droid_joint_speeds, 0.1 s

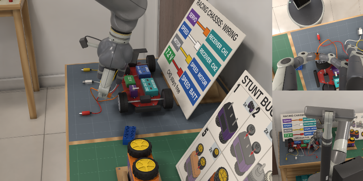R joints 48 53 42 91 -51 76 -74, 572 -149 891, -21 16 -96, 56 83 1, 8, tips 0 -18 158, 30 95 176, 0 14 160, -30 95 176. Torso joints 775. Camera 191 -1081 1456, 40 77 -49, 89 -46 0

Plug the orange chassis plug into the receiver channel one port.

[-0.26, 0.15, -0.07, -0.23, -0.26, 0.29, -0.69, 1.00, 0.000, 0.000, 0.000, 0.000, 0.000, 0.000, 0.000, 0.000, 0.000, 0.000, 0.000, 0.000, 0.000]
